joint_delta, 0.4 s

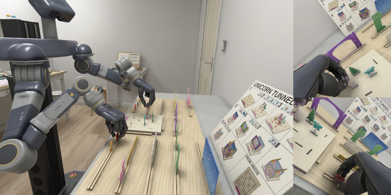R joints 65 47 -82 134 27 -97 45, 402 -187 841, 6 0 -100, 100 -1 6, 13, tips 15 33 124, 24 61 125, 7 61 125, -10 41 66, -22 40 59. L joints 18 66 -64 106 32 -102 60, 496 27 900, 6 -3 -100, -100 5 -6, 0, tips 15 -40 124, 24 -53 125, 6 -52 125, -10 -43 56, -22 -42 51. Torso joints 455. Base. Camera 605 -808 1197, -13 95 -29, 99 14 1

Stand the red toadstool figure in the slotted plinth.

R500500500500500500500490t500505500i500495500m500495500r500500500l500500500 L500496497500496503501500t500489496i499504499m500506497r500499500l501501501
